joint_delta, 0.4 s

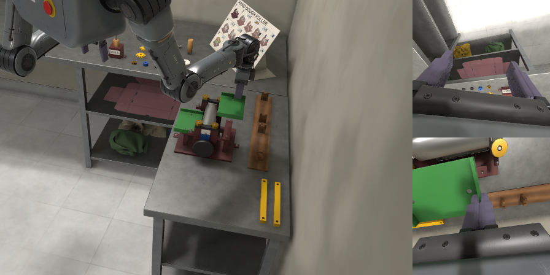R joints 22 -1 -5 74 9 -96 52, 559 -213 220, 0 1 -100, 83 56 0, 4. L joints -28 -10 16 132 4 -93 -12, 285 323 253, 17 3 -99, -19 98 0, 94. Torso joints 659. Base. Camera -590 -967 1084, 62 48 -62, 67 -74 10

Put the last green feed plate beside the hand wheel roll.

R554479514312496636501496 L501499501500500499499500
